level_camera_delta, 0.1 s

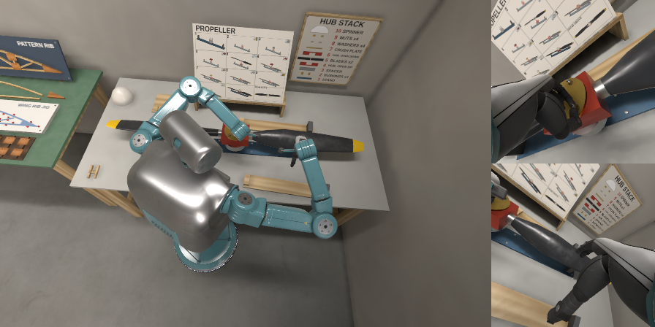R 268 906 549, 0 100 0, 31 0 95, 96, tips 15 -22 118, 21 115 118, 4 117 120. L 11 1031 717, 0 100 -1, 16 -1 -99, 0, tips 16 -37 105, 19 -56 107, 7 -44 65. Base. Camera 1199, 4 88 47, 100 -4 0

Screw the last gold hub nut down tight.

R500500500t500500500 L501500502500540500501t504483490i504517488m500500499 B500500500
